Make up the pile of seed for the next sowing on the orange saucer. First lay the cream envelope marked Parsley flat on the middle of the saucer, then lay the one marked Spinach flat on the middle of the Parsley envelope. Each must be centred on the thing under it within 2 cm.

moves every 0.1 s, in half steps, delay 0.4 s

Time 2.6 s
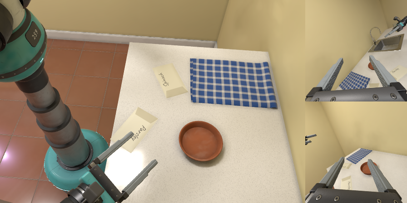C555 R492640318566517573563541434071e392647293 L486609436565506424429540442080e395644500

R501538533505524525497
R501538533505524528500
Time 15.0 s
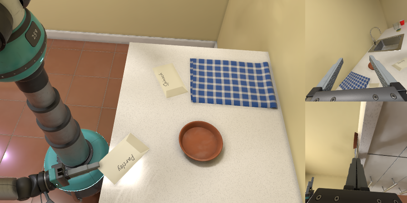C555 R455706333594500533500600500001e368647301 L486609436565506424429540442080e395644500

R520478504
hold
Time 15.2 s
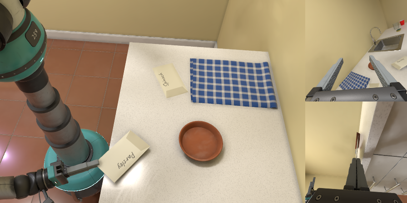C555 R455701334594500533500600500001e368643297 L486609436565506424429540442080e395644500

hold
hold
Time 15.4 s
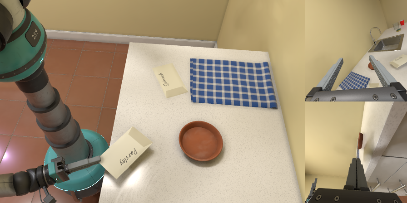C555 R458695334594500533500600500001e368640295 L486609436565506424429540442080e395644500

R519490503499498502500
R541478504499496502500
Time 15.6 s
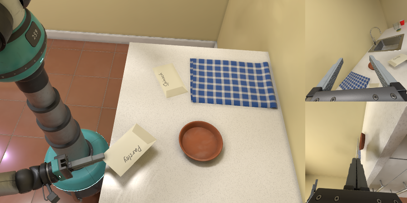C555 R461693335594500533500600500001e368639294 L486609436565506424429540442080e395644500

R563468507497494503500
R576466510498492506500
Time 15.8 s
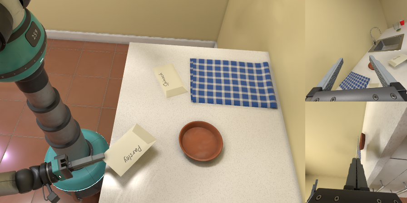C555 R461693335594500533500600500001e368639294 L486609436565506424429540442080e395644500

R586468510498490506500
R592478510498490506500
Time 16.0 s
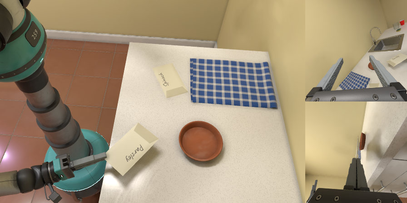C555 R463691335594501534500600499001e369639294 L486609436565506424429540442080e395644500

R594488510496490507500
R594496510496488507500
